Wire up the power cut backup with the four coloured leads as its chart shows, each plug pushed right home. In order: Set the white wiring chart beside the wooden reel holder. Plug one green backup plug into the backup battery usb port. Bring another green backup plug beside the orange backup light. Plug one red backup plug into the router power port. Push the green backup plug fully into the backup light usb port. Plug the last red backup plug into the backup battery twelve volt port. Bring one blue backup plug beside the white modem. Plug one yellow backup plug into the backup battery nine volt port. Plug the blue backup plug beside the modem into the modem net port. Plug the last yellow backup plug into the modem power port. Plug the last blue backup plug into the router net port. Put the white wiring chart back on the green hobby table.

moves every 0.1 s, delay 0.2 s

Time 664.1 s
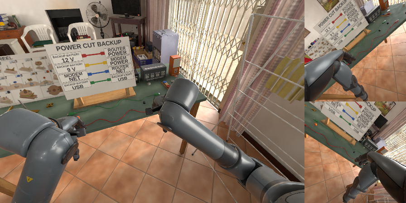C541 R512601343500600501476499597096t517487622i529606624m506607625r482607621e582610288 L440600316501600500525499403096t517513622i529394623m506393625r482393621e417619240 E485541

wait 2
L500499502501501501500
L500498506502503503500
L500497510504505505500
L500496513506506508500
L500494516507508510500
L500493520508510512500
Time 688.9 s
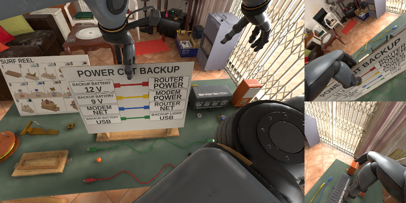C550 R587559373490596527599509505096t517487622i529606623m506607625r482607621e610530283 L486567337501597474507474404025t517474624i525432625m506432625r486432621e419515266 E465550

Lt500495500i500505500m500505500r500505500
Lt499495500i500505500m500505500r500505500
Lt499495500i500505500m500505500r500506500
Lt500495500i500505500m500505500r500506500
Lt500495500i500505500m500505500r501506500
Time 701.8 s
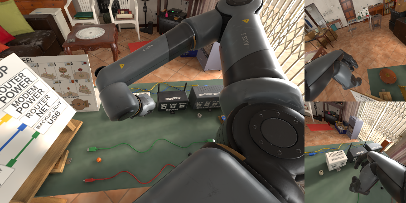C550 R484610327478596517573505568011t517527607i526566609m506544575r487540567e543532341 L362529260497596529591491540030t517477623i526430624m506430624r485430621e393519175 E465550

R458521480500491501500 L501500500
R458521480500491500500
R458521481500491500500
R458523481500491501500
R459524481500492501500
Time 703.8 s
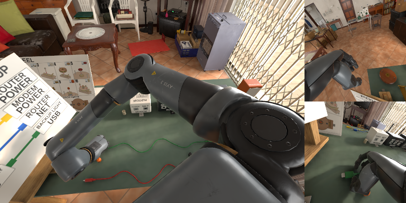C550 R438653310474596511551504586011t517527607i526565608m506544575r487540567e497562326 L362529260497596529591491540030t517477623i526430624m506430624r485430621e393519175 E465550

Ri500500501
Rt500502501i500498501
Rt500504501i500496501
hold
Rt500503500i500496500
Ri500496500
Rt499502500i499496500
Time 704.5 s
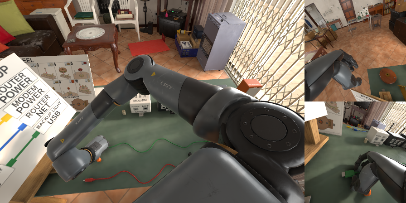C550 R438653310474596511551504586007t518530607i525562609m506544575r487540567e497562326 L362529260497595530591491540030t517477623i526430624m506430624r485430621e393520175 E465550

Ri499496501
Rt500502501i500496501
Rt500502500i500498499r500500499
Rt501511495i499490494m500500497r500500497
Rt503519490i499483488
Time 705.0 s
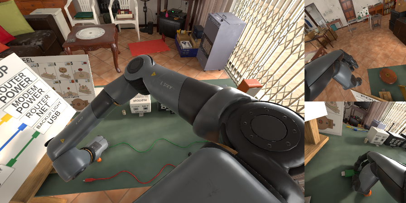C550 R438653310474596511551504586002t518532607i525557609m506544575r487540567e497561326 L362529260497595530591491540030t517477623i526430624m506430624r485430621e393520175 E465550

Rt503522488i498481487m500500497r500500497
Rt504520490i499483489m500500497r500500497
Rm500500497r500500497
R501500500t505520489i499482487m500500497r500500497
R501494500t505521488i499481486m500500497r500500497
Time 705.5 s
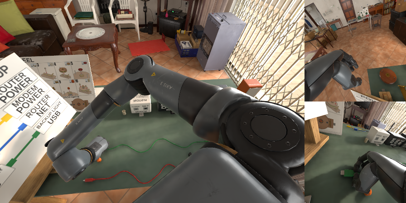C550 R438653310474596511550504586000t517538605i524552607m506544571r487540562e497562326 L362529260497595530591491540030t517477623i526430624m506430624r485430621e393520175 E465550

R501487501
R500478501t505519489i499481487m500500497r500501497
R500473500t504515492i499484490m500500497
R500468500t503511495i499488493m500500497r500501497
R500468500t503509496i499491495m500500497r500501498
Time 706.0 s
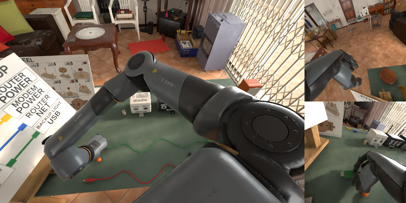C550 R439646310474596511551504586000t516539606i524552608m506544566r487541558e499556328 L362529260497596529591491540030t517477623i526430624m506430624r485430621e393519175 E465550

R500480500t503506498i500494497m500501499r500501500
R500493500t502503499i500496498m500500502r500500502
Rm500500504r500499504
Rt502504498m500499505r500499504
Rr500499503
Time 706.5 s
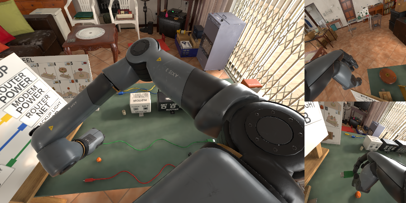C550 R438636309474596511551504586000t516538607i524552609m506544565r487542557e500551329 L362529260497596529591491540030t517477623i526430624m506430624r485430621e393520175 E465550

Rr500500502e503510501
R500500500e508517504
R500498501e509517504
R505485503500502500500e510504506
R512469506500504500500e511481509
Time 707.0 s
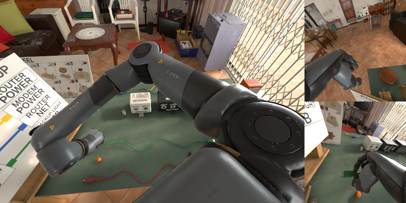C550 R438636309474596511551504586000t516538607i524552609m506544569r487541561e502557330 L362529260497595530591491540030t517477623i526430624m506430624r485430621e393519175 E465550

R520461509500507500500m500500501r500500501e511462509
R526462512500510499500e515464509
R533469515500511499500m500500502
R539476518500511499500
R544485520500512499500r500500501
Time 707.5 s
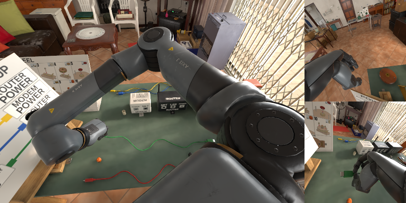C550 R448619314475596514561504579000t516538607i524552609m506544570r487541562e512543336 L362529260497595530591491540030t517477623i526430624m506430624r485430621e393520175 E465550

R546492521500512499500
R546498520500512499500
R546500520500512498500
R545500521500512498500
R546500521500512499500
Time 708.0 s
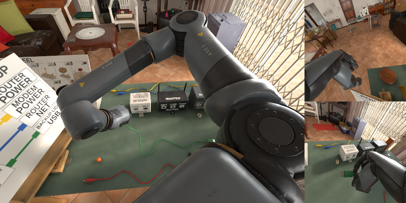C550 R472614324479596518576504565000t516538607i524552609m506544571r487541563e534539341 L362529260497595530591491540030t517477623i526430624m506430624r485430621e393520175 E465550

R546500521500511499500
R545500520500511499500
R546500519500512499500
R546499517500512499500
R547499514500511499500
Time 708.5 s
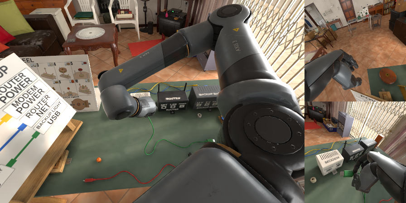C550 R497614335484596522588504547000t516538607i524552609m506544571r487541563e560535339 L362529260497595530591491540030t517477623i526430624m506430624r485430621e393520175 E465550

R548500511500511499500r500500499
R549500507500512499500m500500499
R549500503499512499500
R549499498499512499500
R549499495500511499500t502506498i500495497m500500499r500500499
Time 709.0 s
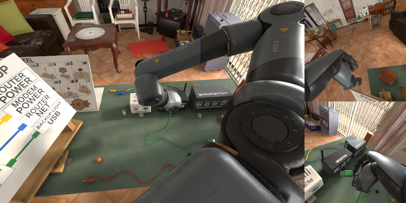C550 R524614341490597524596503527000t516538607i524552609m506544570r487541562e584531326 L362529260497596529591491540030t517477623i526430624m506430624r485430621e393520175 E465550

R549500492500511500500
R548499490500512500500t502507497i499493496m500500498r500500498
R548499489500512499500
R546500490500511499500t502508496i499492495m500500498
R535500493500508499500
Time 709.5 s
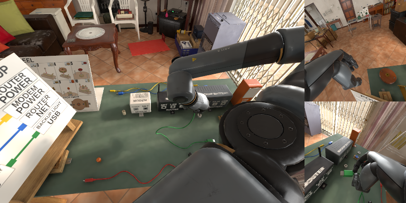C550 R551614337495597525600504506000t516538608i524552609m506544569r487541561e603526302 L362529260497596529591491540030t517477623i526430624m506430624r485430621e393520175 E465550

R522499495499505500500t503510495i500491494m500501498r500501498
R516500497499504500500t502507497i499494496r500501499e497483487
R515500497500504499500t502504498i500496497m500500501e491476493
R515500496500504499500m500499502r500499502e492479493
R514499496500504500500m500499503e496487489
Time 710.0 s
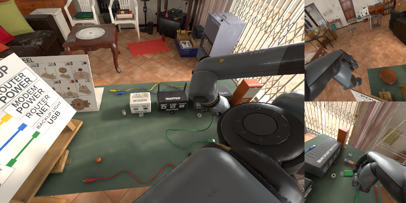C550 R566614333498597525600503494000t516538608i524552609m506545566r487542559e605518288 L362529260497595529591491540030t517477623i526430624m506430624r485430621e393520175 E465550

R522500495500505500500
R536501493499508500500
R546502490499511500500
R548505489500512500500
R545513491500511499500m500500501r500500501e492487490
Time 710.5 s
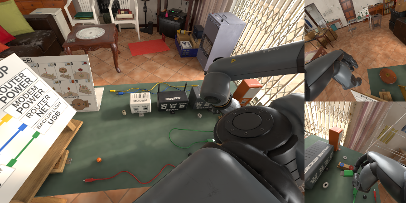C550 R581614330501597524598503482000t516538608i524552609m506543569r487541561e603510276 L362529260497596529591491540030t517477623i526430624m506430624r485430621e393520175 E465550

R540523492499511499500r500500502e495495509
R529533496499512500500e503509526
R519542502500512500500m500500501e508521540
R510544509500510500500
R503540514499507500500r500500501
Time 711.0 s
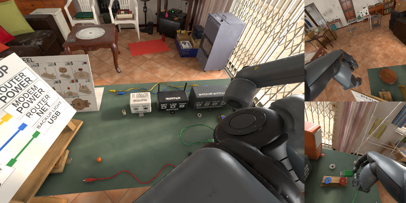C550 R601626326507597523592503462000t516538608i524552609m506543570r487541563e602511283 L362529260497595530591491540030t517477623i526430624m506430624r485430621e393519175 E465550

R499530518499504499500m500500501
R498519521500502499500
R498510517
R499503508
Rt502505498i500495497m500500499r500500499
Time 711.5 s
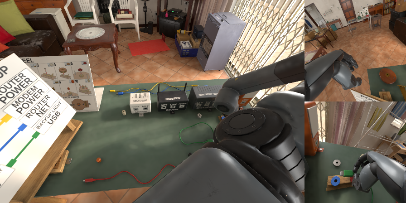C550 R603643335509597521588502453000t516538608i524552609m506543571r487541564e603524300 L362529260497596529591491540030t517477623i526430624m506430624r485430621e393520175 E465550

R500499500i500494497m500500498
Rt502506497r500500498
Rt502507497i499493496m500500498r500500498
Rt502505498i500495497
hold
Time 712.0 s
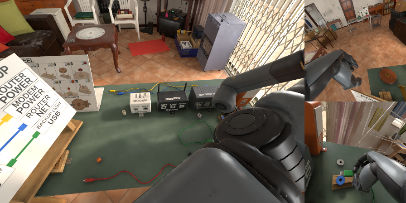C550 R603644336509597522588502453000t516538608i524552609m506543570r487541562e603524301 L362529260497595530591491540030t517477623i526430624m506430624r485430621e393520175 E465550

hold
hold
R503501511500499501500m500500501r500500501
R505502523499498501500
R506503528499498501500
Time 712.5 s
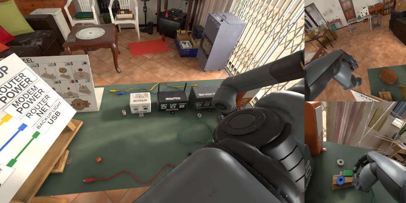C550 R603644338509597522589502454000t516538608i524552609m506543569r487541561e603524301 L362529260497595530591491540030t517477623i526430624m506430624r485430621e393520175 E465550

R506503527499498501500
R503502522
R500500516
R499499508
R500499503t502507497i499494496m500500499r500500499
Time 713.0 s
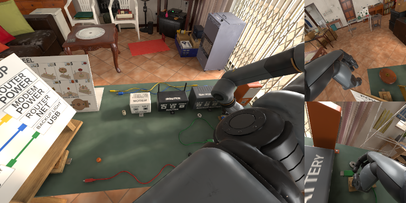C550 R605645350507598520590503456000t516538608i524552609m506543570r487541562e601528305 L362529260497596529591491540030t517477623i526430624m506430624r485430621e393520175 E465550

hold
Rt502508496i499493495m500501498r500500498
R500500500
R500500504500499499500t502504498i500495497
R499500508m500500501r500500501
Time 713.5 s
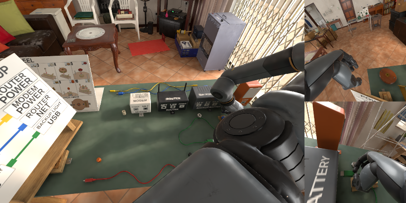C550 R605645351507598520590503456000t516538608i524552609m506544568r487541560e601528305 L362529260497596529591491540030t517477623i526430624m506430624r485430621e393520175 E465550

R499500509500500499500
R499500508
R500500508
R499500507
R499500506m500499501r500500501
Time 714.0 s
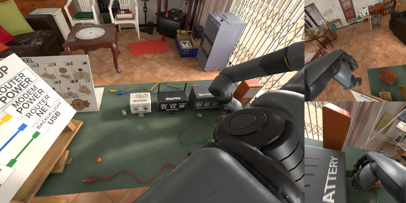C550 R605645355508598520590501456000t516538608i524552609m506544569r487541561e601530307 L362529260497596529591491540030t517477623i526430624m506430624r485430621e393520175 E465550

hold
Rm500500502r500500501
Rr500500501
R500500502
R500500497r500500501
R501499489
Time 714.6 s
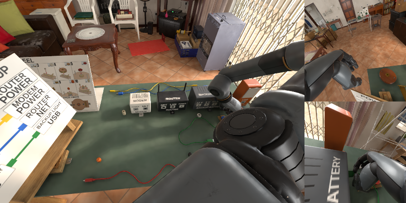C550 R605645356508598520590501456000t515538608i524552609m506544571r487541563e601530308 L362529260497595530591491540030t517477623i526430624m506430624r485430621e393520175 E465550

R501499481
R501500476t502505498
R502500472m500500499r500500499
R503499469t502506497i499494496
R503499470t503507497m500500498r500500498
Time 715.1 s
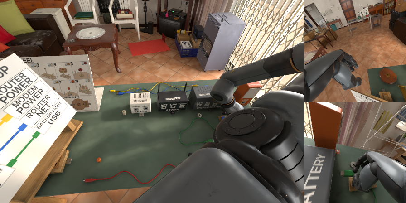C550 R605645346508598521590502456000t516538608i524552609m506544571r487541563e602526304 L362529260497596529591491540030t517477623i526430624m506430624r485430621e393520175 E465550

R503500472i500493496m500500498
R501500485
R499500499t503509496i500492495m500500498r500501498
hold
Rt503510495i499491494m500500498r500501498
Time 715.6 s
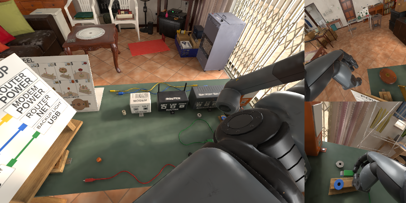C550 R606645336508598521590502457000t516538608i524552610m506544568r487541561e602523300 L362529260497595530591491540030t517477623i526430624m506430624r485430621e393520175 E465550

R500500501
Rt503511494i499489493m500500498r500500499
R500500502
R499500511
R498500522499499500500t503507497i499493496r500500499
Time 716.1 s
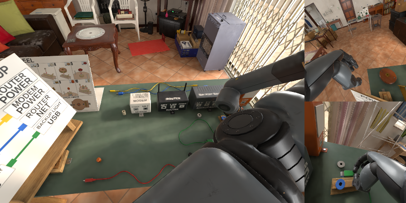C550 R606645336508598520590501456000t515538608i524551609m506544565r487542558e602523301 L362529260497595530591491540030t517477623i526430624m506430624r485430621e393520175 E465550

R498501527t503504498i500496497m500500501r500500501
R499501526m500500503r500499502
R499500522m500500504r500499503
R499500516
R500500508m500500502r500500502
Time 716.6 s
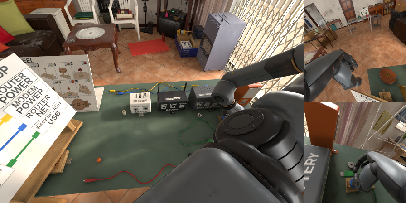C550 R605645348508598519590501457000t515538608i524552609m506544568r487541560e601527305 L362529260497596529591491540030t517477623i526430624m506430624r485430621e393520175 E465550

R500500503
hold
hold
R500500504500499499500
R501500509
R500501510
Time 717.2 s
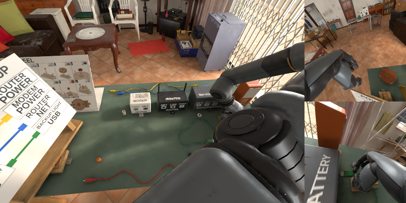C550 R605645351508598519590501457000t515538608i524552610m506544569r487541562e601529306 L362529260497596529591491540030t517477623i526430624m506430624r485430621e393520175 E465550

R499501509
R499500508
R500499508
R500499507501500500500m500500501
hold
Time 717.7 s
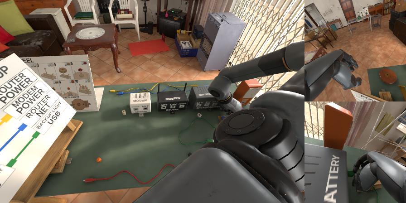C550 R606645355509598519591500458000t515538607i524552610m506544569r487541562e601530308 L362529260497595530591491540030t517477623i526430624m506430624r485430621e393520175 E465550

Rr500500501
R498500507
R498500506m500500501 L499500501
R499500500t503504498i499494497
R500500493t503505498
